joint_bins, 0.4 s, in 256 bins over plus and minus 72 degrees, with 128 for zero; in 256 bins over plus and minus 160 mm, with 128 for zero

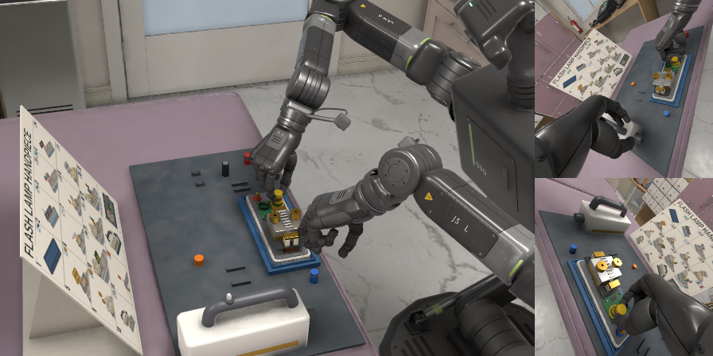R joints 136 59 -117 125 75 -50 43, 510 -177 75, -1 0 -100, 87 50 -1, 8, tips 15 29 124, 16 58 125, 7 45 62, -10 42 56, -22 42 51. L joints 125 48 -86 115 89 -68 30, 522 107 180, 0 1 -100, -76 65 1, 25, tips 15 -27 124, 24 -67 125, 6 -67 125, -10 -40 66, -22 -39 59. Torso joints 94. Camera 922 867 950, -28 -75 -60, -94 33 3

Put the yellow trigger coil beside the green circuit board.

126 127 127 128 125 128 130 0 128 128 128 128 128 128 128 128 128 128 128 128 128 128 128 128 128 128 128 128 128 128 66 128 128 128 128 128 128 128 128 128 128 128 128 128 128 128 128
